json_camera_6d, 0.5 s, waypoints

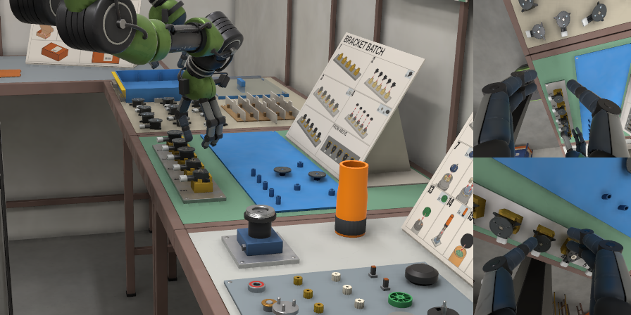R -81 -43 1690, 2 96 28, 72 18 -67, 46, tips 0 -32 145, 12 31 146, -12 31 146. L -170 -236 1946, -2 96 28, 100 4 -7, 46, tips 0 32 145, 12 -31 147, -12 -32 147. Base. Camera 1311, 2 -96 -28
{"right": {"position": [-0.081, -0.043, 1.690], "rotation": [0.691, -0.220, 0.689, 0.722, 0.182, -0.667], "gripper": 0.046, "thumb": [0.000, -0.032, 0.145], "index": [0.012, 0.031, 0.146], "middle": [-0.012, 0.031, 0.146]}, "left": {"position": [-0.170, -0.236, 1.946], "rotation": [0.078, -0.278, 0.957, 0.997, 0.038, -0.070], "gripper": 0.046, "thumb": [0.000, 0.032, 0.145], "index": [0.012, -0.031, 0.147], "middle": [-0.012, -0.032, 0.147]}, "base": [0.000, 0.000, 0.000]}

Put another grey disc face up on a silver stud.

{"right": {"position": [0.061, -0.033, 1.672], "rotation": [0.983, 0.058, -0.177, -0.186, 0.270, -0.945], "gripper": 0.047, "thumb": [0.000, -0.032, 0.145], "index": [0.012, 0.032, 0.146], "middle": [-0.012, 0.031, 0.146]}, "left": {"position": [-0.170, -0.236, 1.946], "rotation": [0.078, -0.279, 0.957, 0.997, 0.038, -0.070], "gripper": 0.047, "thumb": [0.000, 0.033, 0.145], "index": [0.012, -0.031, 0.147], "middle": [-0.012, -0.032, 0.147]}, "base": [0.000, 0.000, 0.000]}
